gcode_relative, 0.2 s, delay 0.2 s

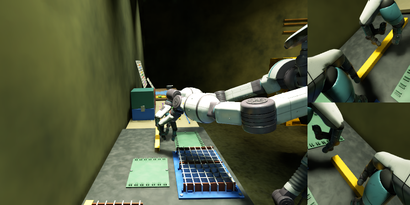R 853 -252 91, -8 0 -100, 91 41 -8, 20, tips 21 30 153, 23 87 155, 9 54 93. L 827 -80 92, -8 0 -100, -91 42 8, 20, tips 22 -30 154, 23 -86 155, 9 -54 93. Base. Camera 869 1078 558, 3 -98 -20, -100 -3 -4

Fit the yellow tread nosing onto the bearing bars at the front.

T1 G91 G1 X16.1 Y-28.5 Z-1.5 A-0.6 B0.7 C-7.9 S20.3
T2 G91 G1 X23.8 Y-8.3 Z-2.0 A1.1 B0.7 C7.6 S20.0
